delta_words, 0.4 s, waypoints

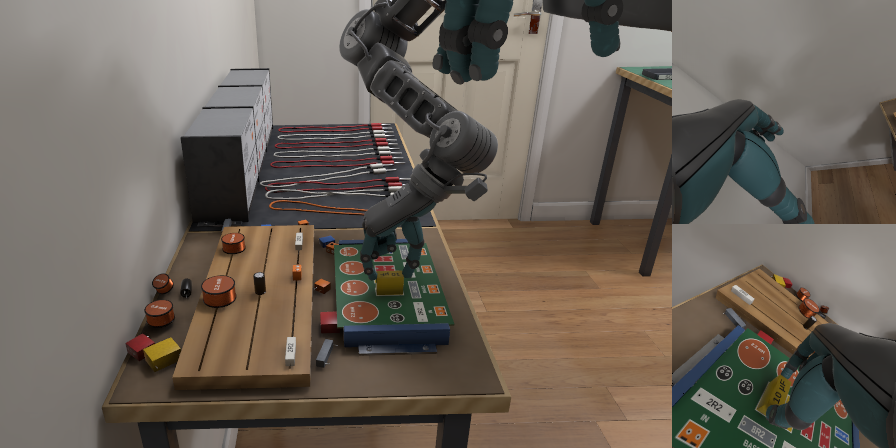R 78 449 720, 2 100 0, -100 2 -7, 23, tips 15 20 124, 15 73 125, 6 45 63, -10 43 56. L 118 55 339, 0 100 0, 90 0 43, 96, tips 15 12 123, 21 -106 124, 4 -106 125, -13 -107 122. Base. Camera 514, 0 45 89, 100 1 0

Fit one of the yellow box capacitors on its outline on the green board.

R down 1 open 10t500494500i500506500m500499506r500498505 L right 0 B500500500
